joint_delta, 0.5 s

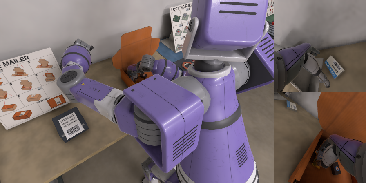R joints 50 17 -44 110 4 -90 46, 495 -41 840, 0 1 -100, 100 0 0, 34, tips 14 25 124, 20 74 125, 3 74 125, -13 69 122. L joints 99 26 -80 56 38 -76 67, 687 261 895, -8 13 -99, -83 -56 -1, 96, tips 15 12 123, 21 -105 124, 4 -106 126, -13 -107 122. Torso joints 439. Base. Camera -55 336 1520, 51 -39 -77, -57 -82 3

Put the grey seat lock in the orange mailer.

R500500500500500499500488t500499500i500501500m500501500r500501500 L470444498411480557496500t500499500i499500500m500501500r500501500
